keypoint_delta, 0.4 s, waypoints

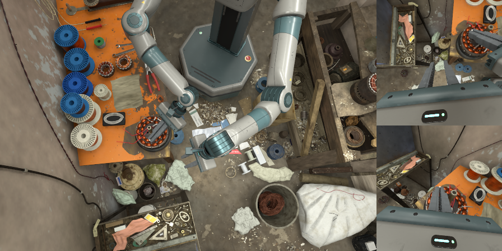R -157 1057 184, -61 58 -54, -66 0 75, 4. L -7 1016 81, -43 89 -15, -32 0 95, 30. Camera 1897, 0 97 22, 100 0 0

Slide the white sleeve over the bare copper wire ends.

R500513499499504507505504500 L500501499
